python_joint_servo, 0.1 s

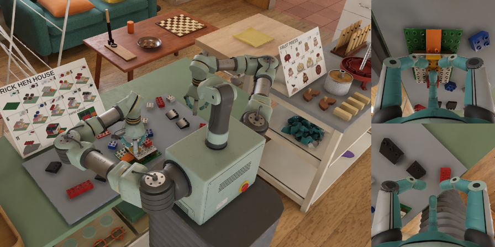R joints 104 64 -97 122 -118 111 14, 402 -314 951, 0 1 -100, -99 -14 0, 32, tips 0 -24 133, 21 12 133, -21 12 133. L joints 83 17 -81 109 -137 122 79, 428 18 903, 2 1 -100, 86 50 2, 23, tips 0 20 132, 17 -9 131, -16 -9 132. Torso joints 316. Base. Camera -456 632 1965, 53 -54 -65, -68 -73 6
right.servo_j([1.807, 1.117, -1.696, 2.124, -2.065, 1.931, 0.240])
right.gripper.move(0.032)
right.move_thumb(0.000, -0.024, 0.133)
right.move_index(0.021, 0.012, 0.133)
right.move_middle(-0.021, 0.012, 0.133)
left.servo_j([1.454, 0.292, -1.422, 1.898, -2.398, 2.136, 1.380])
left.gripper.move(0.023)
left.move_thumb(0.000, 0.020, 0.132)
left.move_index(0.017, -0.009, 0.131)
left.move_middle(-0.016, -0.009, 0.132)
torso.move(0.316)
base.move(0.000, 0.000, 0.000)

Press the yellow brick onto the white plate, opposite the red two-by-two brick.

right.servo_j([1.806, 1.139, -1.692, 2.168, -2.067, 1.932, 0.262])
right.move_index(0.021, 0.012, 0.132)
left.servo_j([1.451, 0.292, -1.423, 1.899, -2.399, 2.135, 1.381])
left.gripper.move(0.008)
left.move_thumb(0.000, 0.020, 0.131)
left.move_index(0.016, -0.009, 0.131)
left.move_middle(-0.015, -0.009, 0.132)
